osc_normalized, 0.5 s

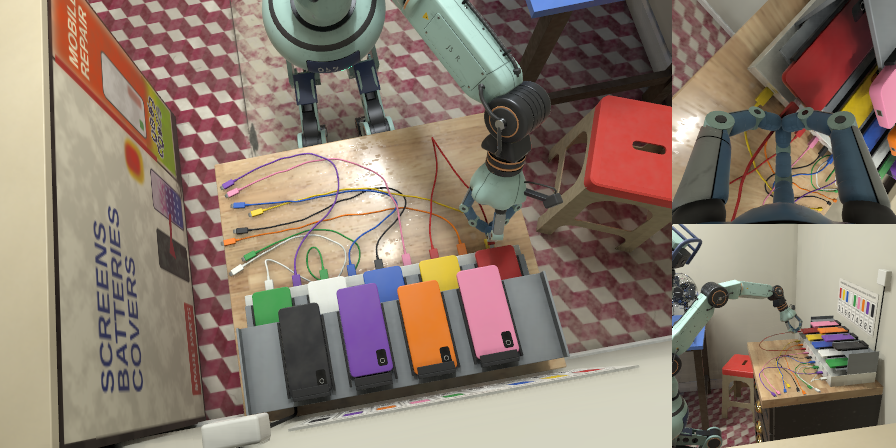R 645 203 84, 48 -13 -86, 26 -92 29, 1, tips 0 -12 133, 7 2 132, -6 2 134. Base. Camera 867 -41 1054, -28 -2 -96, 17 98 -7

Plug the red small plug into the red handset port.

[-0.060, 0.006, 0.010, 0.000, 0.000, 0.000, 1.00, 0.000, 0.000, 0.000, 0.000, 0.000, 0.000, 0.000, 0.000, 0.000, 0.002, 0.000, -0.001]
